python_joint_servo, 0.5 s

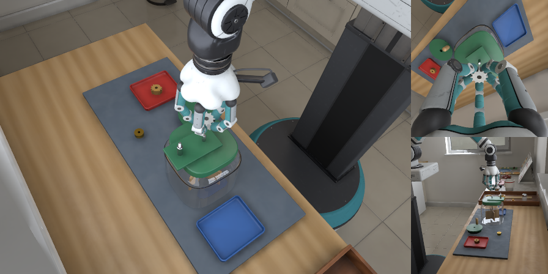R joints 2 38 97 0 46 0, 625 -21 263, 0 0 -100, 100 -4 0, 24, tips 0 -21 146, 19 -6 146, 12 16 147, -12 16 146, -19 -7 146. Torso joints 826. Base. Camera 874 262 766, -37 -42 -83, -80 60 6
arm.servo_j([0.039, 0.656, 1.685, 0.000, 0.799, 0.001])
arm.gripper.move(0.024)
arm.move_thumb(0.000, -0.021, 0.146)
arm.move_index(0.019, -0.006, 0.146)
arm.move_middle(0.012, 0.016, 0.147)
arm.move_ring(-0.012, 0.016, 0.146)
arm.move_little(-0.019, -0.007, 0.146)
torso.move(0.826)
base.move(0.000, 0.000, 0.000)

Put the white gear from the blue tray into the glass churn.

arm.servo_j([0.039, 0.714, 1.678, 0.001, 0.749, 0.001])
arm.gripper.move(0.009)
arm.move_thumb(0.000, -0.007, 0.139)
arm.move_index(-0.001, 0.000, 0.134)
arm.move_middle(0.000, -0.002, 0.134)
arm.move_ring(0.000, 0.000, 0.135)
arm.move_little(0.000, -0.001, 0.135)
